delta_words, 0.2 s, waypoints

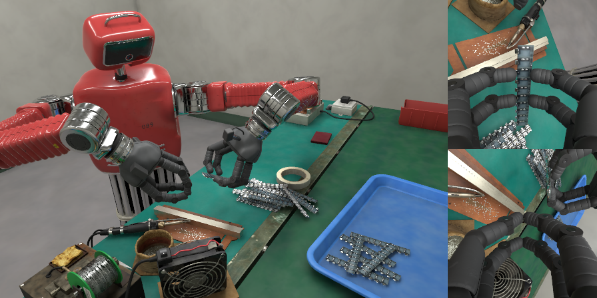R -110 398 599, 67 72 19, 70 -69 19, 0, tips 18 -6 147, 18 9 146, -18 5 146, -18 -5 146. L -41 429 681, -65 76 -9, -52 -34 79, 14, tips 18 16 130, 18 -14 131, -18 -14 131, -18 15 131. Camera 538, -2 45 89, 100 5 0

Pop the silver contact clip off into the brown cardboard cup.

R left 14 down 5 near 18 tipnear 2 ccw 1 tipleft 6t500509496i500486494m500489495r500511495 L right 50 near 8 tipaway 1 ccw 1 tipright 5 close 14t500496498i500507496m500507496r500492496
